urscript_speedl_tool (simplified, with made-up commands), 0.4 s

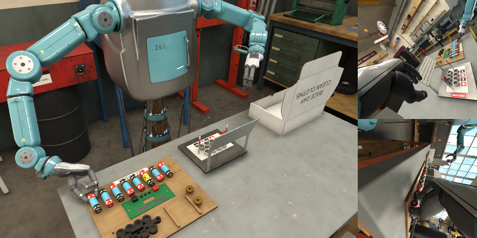R -277 674 568, 51 57 -64, 82 -10 56, 6, tips 15 31 124, 15 62 126, 7 43 73. L 269 473 939, -10 92 -37, 23 39 89, 30, tips 15 -24 124, 24 -69 125, 6 -69 125. Base. Camera 1557, 0 55 83, 100 0 0

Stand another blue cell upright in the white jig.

right: speedl(in_tool([-0.037, 0.009, -0.027, 0.00, 0.03, 0.00]), a=5)
right: rq_move(255)
right: set_thumb([0.001, 0.016, -0.007])
right: set_index([0.003, -0.014, -0.007])
right: set_middle([0.000, 0.000, -0.006])
left: speedl(in_tool([0.000, 0.000, 0.000, 0.00, 0.00, 0.00]), a=5)
left: rq_move(175)
left: set_thumb([0.000, 0.000, 0.000])
left: set_index([0.000, 0.000, 0.000])
left: set_middle([0.000, 0.000, 0.000])
set_base([0.000, 0.000, 0.000])
